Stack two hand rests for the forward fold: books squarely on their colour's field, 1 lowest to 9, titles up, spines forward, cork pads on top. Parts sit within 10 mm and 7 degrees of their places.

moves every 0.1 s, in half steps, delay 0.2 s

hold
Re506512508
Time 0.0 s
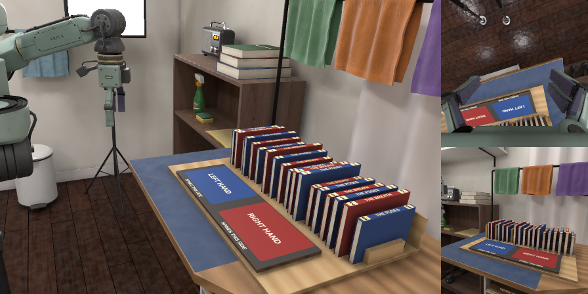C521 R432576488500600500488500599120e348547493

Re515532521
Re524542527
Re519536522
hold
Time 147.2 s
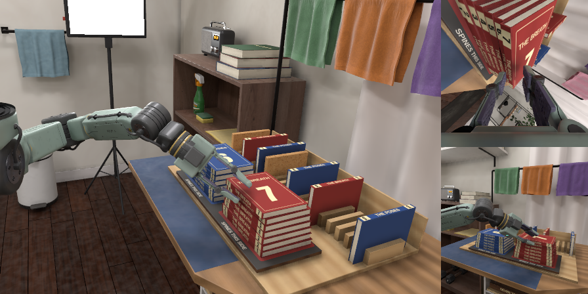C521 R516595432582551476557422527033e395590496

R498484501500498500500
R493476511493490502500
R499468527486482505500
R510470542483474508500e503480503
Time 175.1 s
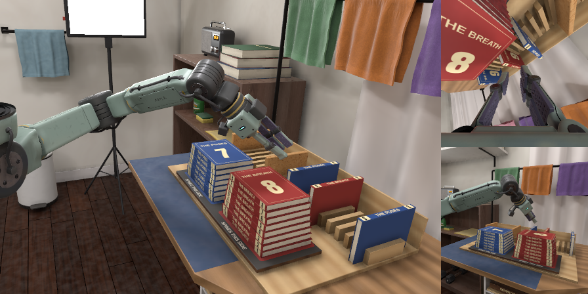C521 R543579457574566512516465592023e425572492

R536514534482468506500
R536518534480468505500
R536520534480466507500e541496480
R535520532481466508500e541492478
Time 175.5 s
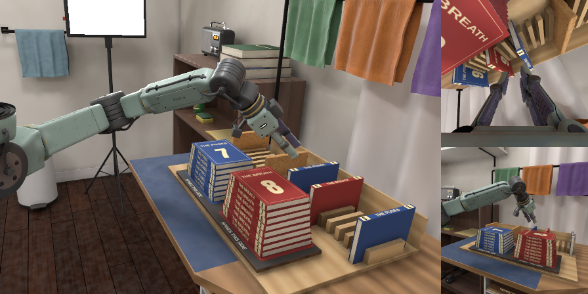C521 R551583465567572519493480598023e434572488

R533520531482466506500e539492477
R530520529482468506500
R524518525482468506500
R519512515487476503500
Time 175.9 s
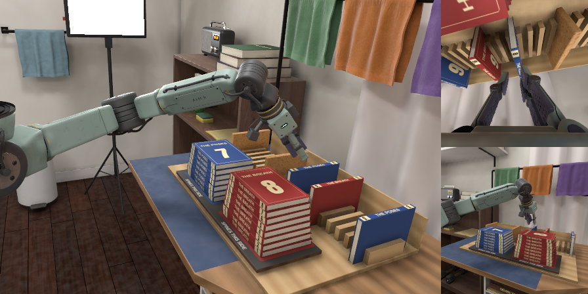C521 R558587472557579524470493595023e442570483

R513510512491482502500
R508510508496490501500
R507510506
hold
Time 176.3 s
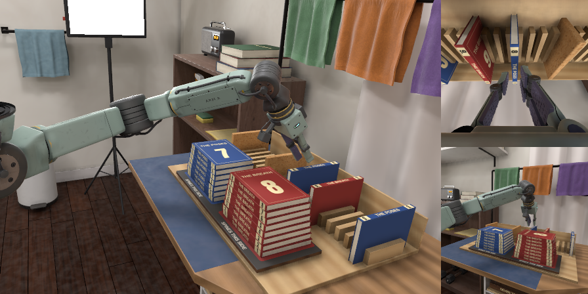C521 R561590474552582525457500590023e447570480

R502502499
hold
R500500500
R500500500
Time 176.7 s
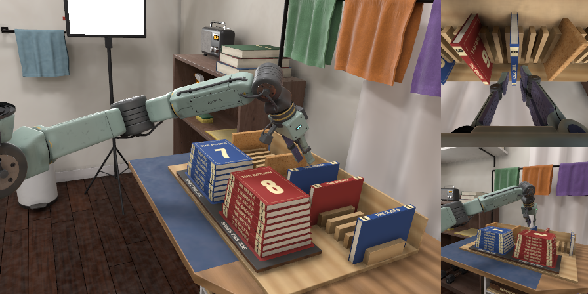C521 R562591475552582525456500590023e447571479

R506508502
R513520506
R524536511
R529546514
R524540511e513512491
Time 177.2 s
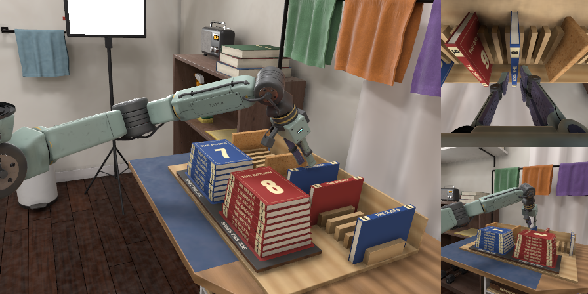C521 R565595476552582525457500590023e449573478

R515524506
R505506503
hold
hold
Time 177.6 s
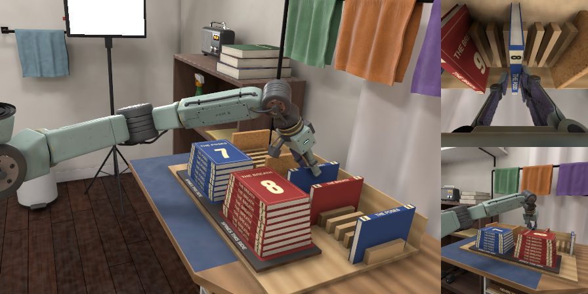C521 R568601477552582525457500590023e451575477

R500500500500500500484
hold
hold
hold
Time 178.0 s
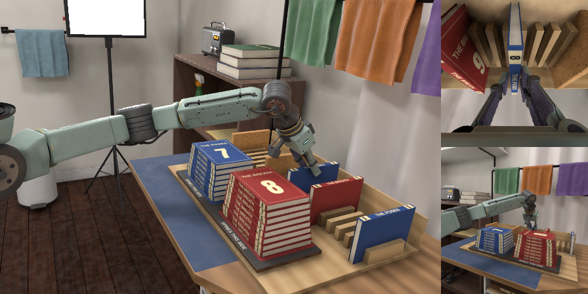C521 R568601478552582525456500590016e451575477

hold
hold
R500498500
R500490500
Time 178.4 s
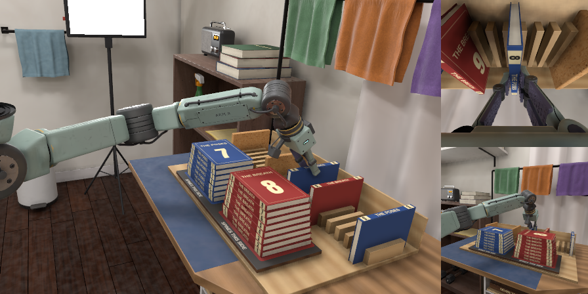C521 R568601478552582525456500590015e451575477

R498476499
R495456497
R491438496
R484426492e494462500
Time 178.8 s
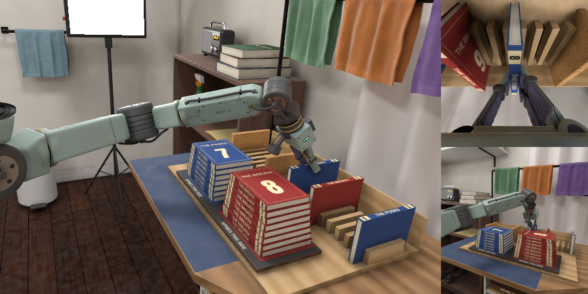C521 R568596477552582525457500590015e451573477

R474416487e489454503
R463414482e484454506
R458418481e484460506
R463430490505506495500e478472513
